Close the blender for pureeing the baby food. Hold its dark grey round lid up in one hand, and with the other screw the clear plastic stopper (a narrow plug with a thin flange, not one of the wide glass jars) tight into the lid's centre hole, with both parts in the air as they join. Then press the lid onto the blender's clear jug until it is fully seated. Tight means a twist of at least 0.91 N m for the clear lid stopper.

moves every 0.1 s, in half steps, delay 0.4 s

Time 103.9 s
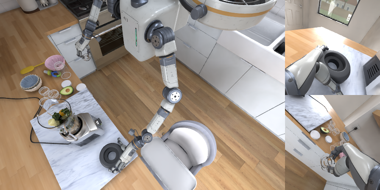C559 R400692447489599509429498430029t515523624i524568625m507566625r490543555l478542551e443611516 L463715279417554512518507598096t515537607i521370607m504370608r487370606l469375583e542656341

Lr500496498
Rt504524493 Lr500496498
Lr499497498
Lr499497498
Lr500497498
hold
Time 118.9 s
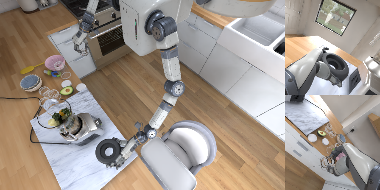C559 R400678447489599509429498430029t516523625i522569626m507567625r490543555l478542551e444598516 L463694281407536510517516597096t515509623i521370607m502380617r483387615l469375583e544648346

R500468500e497464499 L500466500e496462500
R500478500e495470499 L500478500e487468501
L498492501e489484501
Le497498499
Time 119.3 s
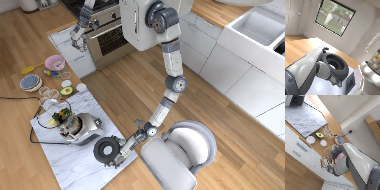C559 R400669447489599509429498430029t516523624i522569626m507567625r490543555l478542551e444589516 L463686281407537510517516597096t515509623i521370607m502380617r483387615l469375583e544639346

hold
hold
hold
R498494497t500523493 L502486499500502500500
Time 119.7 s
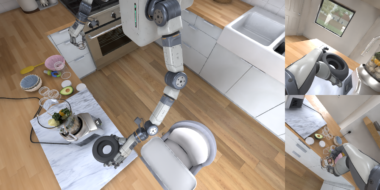C559 R400665447489599509428498430029t516523624i522569626m507567625r490543555l478542551e443583516 L463681281407537510517516597096t515509623i521370607m502380617r483387615l469375583e542632346

R495486491500498500500 L503472498500504500500
R495476482499496498500 L503452498500508500500
R491466475499494498500 L503432498500512500500
R488458470500492500500 L505412497500516500500
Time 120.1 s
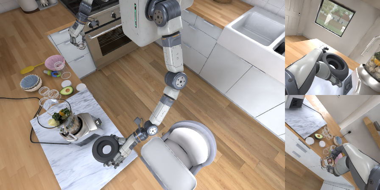C559 R400665447489599509428498430029t516523624i522569626m507567625r490543555l478542551e443584516 L463681281407536510517516597096t515509623i521370607m502380617r483387615l469375583e543632346

R486452467500490500500 L506402499500518500500
R486450464500490500500 L504398500498518501500
R485448462500490500500 L503394498499520503500
R484448463500490500500 L503394498501520502500
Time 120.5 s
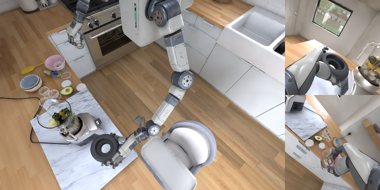C559 R398660444489599508430499428029t514523624i522568626m507567625r490543555l478542551e441582515 L464671281408537516523516596096t515509623i521370607m502380617r483387615l469375583e550627343

R485450465498492501500t503523494 L503398498500518500500
R485450465498492501500 L503396498498518501500e516426475
R485450465500490500500 L503396498499518503500e509432479
R484450463500490500500 L503402501501520502500e504438482
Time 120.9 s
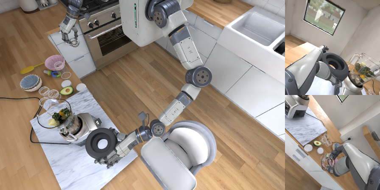C559 R395649436489599508436499423029t514523624i522568626m507567625r490543555l478542551e436580513 L465649282411537528536517592096t515509623i521370607m502380617r483387615l469375583e560612334

R485452465500492500500 L499414507500522500500
R486450464500492500500 L490432519500524500500
R491452464500490500500 L484456532500526500500
R499456462500488500500 L476478546501530502500
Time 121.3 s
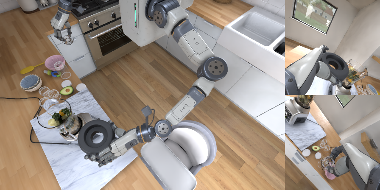C559 R392638428488599507442498419029t514523624i522568626m507567625r490543555l478542551e430579509 L466626282416536540548517586096t515509623i521370607m502380617r483387615l469375583e564595328

R508458461500486500500 L470494556501534502500
R518462460499484498500 L466502561500536500500
R526464457497482499500 L465502564500536500500
R529466458498482501500t504524493 L467502563501534502500
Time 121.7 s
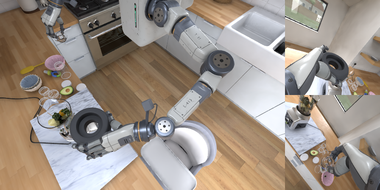C559 R389627420488599506448498415029t514523624i522568626m507567625r490543555l478542551e423578504 L465611287425537554563517576096t515509623i521370607m502380617r483387615l469375583e562588325

R531468457500482500500 L468502564501534502500
R530466455499482498500e476476465 L466502565500534500500
R528466456499482498500 L465502564500534500500
R531466457499482498500 L465502564500534500500
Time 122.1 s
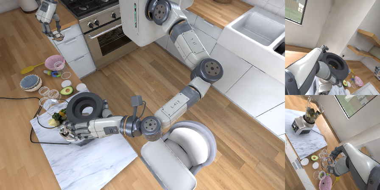C559 R393618411487599504458498409029t514523624i522568626m507567625r490543555l478542551e417575498 L458611301442536573581516556096t515509623i521370607m502380617r483387615l469375583e555595323

R533466456499482498500 L466502565500534500500
R531466457500482500500 L466502565500534500500
R529466458500482500500 L466502565501536502500
R529466458499482498500 L466502565501534502500
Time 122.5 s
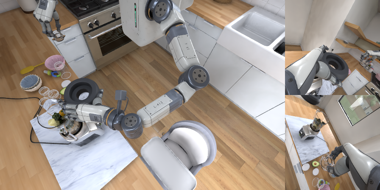C559 R399611401487599502471498404029t515523624i522568626m507567625r490543555l478542551e412571491 L452612316463536586593516533096t515509623i521370607m502380617r483387615l469375583e546600321

R531466457499482498500 L466504565500534500500
R531466457499482498500 L464502566500534500500
R531468457500482500500e492472454 L464502566500534500500
R526470460500484500500e494474457 L470502561500530500500
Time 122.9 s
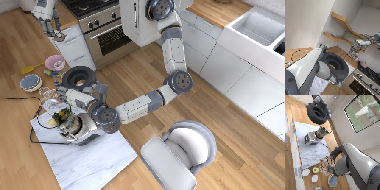C559 R406603392487599500485498401029t515523624i522568626m507567625r490543555l478542551e407566482 L445612330487536593598517507096t515509623i521370607m502380617r483387615l469375583e532604320

R522474467499486498500e496480465 L474502552500526500500
R517482477499490498500e498488476 L481500536498518501500
R511488487500494500500t502523493m499492498 L490500522499510503500
L497500511501504502500
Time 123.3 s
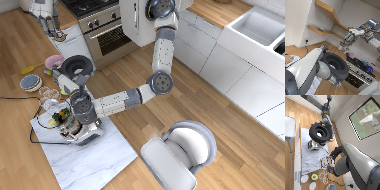C559 R413596382488599498499498400029t515523624i522568626m507567625r490543555l478542551e405561471 L438613345512536593597517481096t515509623i521370607m502380617r483387615l469375583e516606321

R501498497498498501500
L500500500
hold
hold
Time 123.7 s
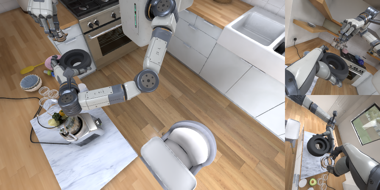C559 R417592377489599498507498400029t515523624i522568626m507567625r490543555l478542551e404557465 L434614353525536590593517467096t515509623i521370607m502380617r483387615l469375583e506606324

R504502495
R511502487
R518502476
R527502466
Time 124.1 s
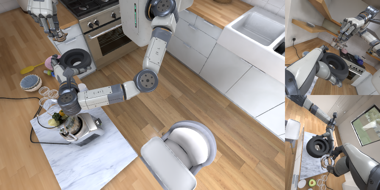C559 R417591376489599497508498400029t515523624i522569626m506567625r490543555l478542551e404557465 L434614354526536590593517467096t515509623i521370607m502380617r483387615l469375583e506606324

R533504456499500503500
R537504451
R537506451
R534508455497500502500
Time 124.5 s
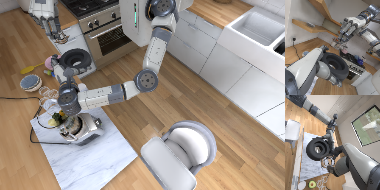C559 R420592373489599497508498400029t515523624i522569626m506567625r490543555l478542551e404557462 L434614354525536590593517467096t515509623i521370607m502380617r483387615l469375583e506606324

R526514465t501523494m500492497
R518520476
R509526488
R504532495e499504494
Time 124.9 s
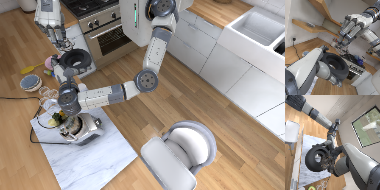C559 R427593362487599497508498400029t515523624i522569626m506567625r490543555l478542551e404554451 L434614354525536590593517467096t515509623i521370607m502380617r483387615l469375583e506606324

R502532499
R501526502
R501520502
R498512501
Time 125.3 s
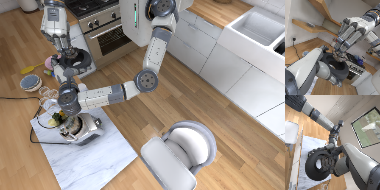C559 R431598357486599496508497400029t514523624i522568626m506567625r490543555l478542551e405554444 L434614354525536590593517467096t515509623i521370607m502380617r483387615l469375583e506606324

hold
hold
hold
R502502499
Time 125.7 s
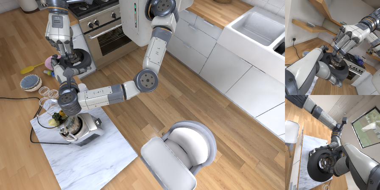C559 R431603357486599495508496400029t514523624i522568626m506567625r490543555l478542551e404556444 L434614354525536590593517467096t515509623i521370607m502380617r483387615l469375583e506606324

R503506498
R504510500
R502510499
R500510500
R500506500
R500504500
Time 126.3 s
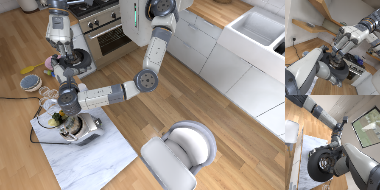C559 R431604357486599495508496400029t514523624i522568626m506567625r490543555l478542551e404556443 L434614354525536590593517467096t515509623i521370607m502380617r483387615l469375583e506606324

R500504500
R500506500
R500506500
R500504500
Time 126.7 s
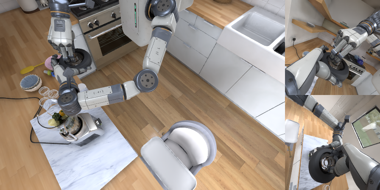C559 R431606357486599495508496400029t514523624i522568626m506567625r490543555l478542551e404557443 L434614354525536590593517467096t515509623i521370607m502380617r482387615l469375583e506606324

R500504500
R500504500t503523494i499486496 Lt509478505
R500506500 Lt513479505
Lt511479505
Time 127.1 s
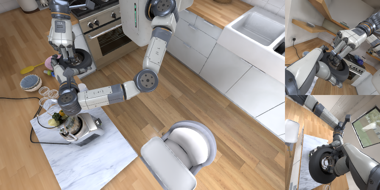C559 R431607357486599495508496400029t514523624i522568626m506567625r490543555l478542551e404558443 L434614354525536590593517467096t515511623i521370607m503379617r482386615l469375583e506606324

R500504500 Lt500479505r503508502
R500504500 L500498500500502500500t486478505m502513504r503506502
R498506501t504527492i498485495m500490496 Lt482478504r504505502
Rt503524493i499486496m500492497
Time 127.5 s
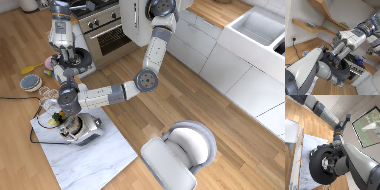C559 R431608357486599495508496400029t514523624i523568626m506566625r490543555l478542551e403558443 L434614354525536590593517467096t524512623i521370607m502378617r482387615l469375583e506606324

hold
R502498499
Rt503526492i498486495
Rt503529491i498484495m499491497
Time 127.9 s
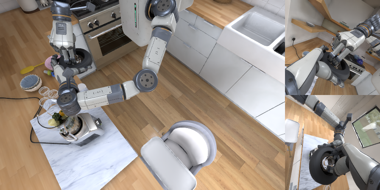C559 R431609357486599496508497400029t514523625i523568625m507566625r490543555l478542551e403558443 L434614353526536590593517466096t517512623i521370607m503377617r482386615l469375583e505606324

R500500500500508500500t504533488i498482494m499488495
R500502500498524501500
R500502500498534501500i497481494
R500504500498538501500
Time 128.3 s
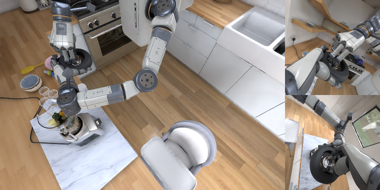C559 R431610357486599496507497400029t515523624i523568625m507566625r490543555l478542551e403559443 L434613353526536590593517466096t513512622i521370607m504377617r482384614l469375583e505606324

R499504498497540499500t504525493i498485496m500491497
R497506499499540498500t504523494i499486496m500492498
R498504501500540500500t505527492i498485495m500491497
R498504501500538500500t505531490i498483495m499490496
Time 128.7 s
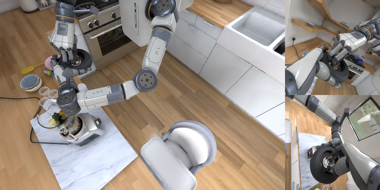C559 R431610358485599498489496401028t514524624i523568625m506566625r490543555l478542551e404557441 L434614353526536590593517466096t512512622i521370607m504377617r482384614l469375583e505606324

R500504500497538499500t506534488i498482494m499488495
R498502501497540499500
R497502499500540500500
R497504499500540500500t509533488
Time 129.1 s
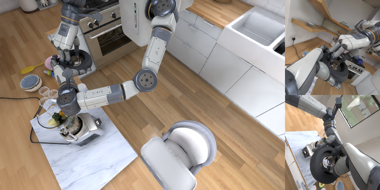C559 R431611358485599501460495408029t514523624i523567625m507566625r490543555l478542551e406555435 L434614353526536590593517466096t510512622i521370607m504377617r482384614l469375583e505606324

R498504501500540500500
R498504501500540500500t513534488
R497504502500534500500 L501498502500498500500
R497504502500526500500t516534488i496484494
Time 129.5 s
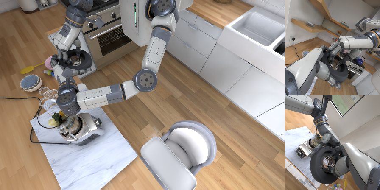C559 R431611358486599503436493423028t510523624i524566625m507566624r490543555l478542551e410553428 L434614353526536590592517466096t510512622i521370607m504377617r482384614l469375583e505606324

R497504502502518499500 L502498499
R500500500500496500500t519534488 L500500500500500500500
Rt520534488
R498500501
